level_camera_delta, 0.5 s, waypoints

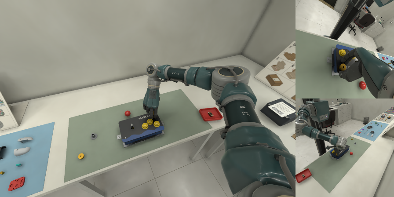R 33 544 419, -1 100 0, -16 0 -99, 30, tips 15 24 125, 24 69 126, 7 70 125, -10 41 61, -22 40 56. Base. Head -20 46. Camera 609, 0 72 69, 100 0 0

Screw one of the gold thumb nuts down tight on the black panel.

R501500499500362500500t500500500i500500500m500500500r500500504l501499504 B500500500
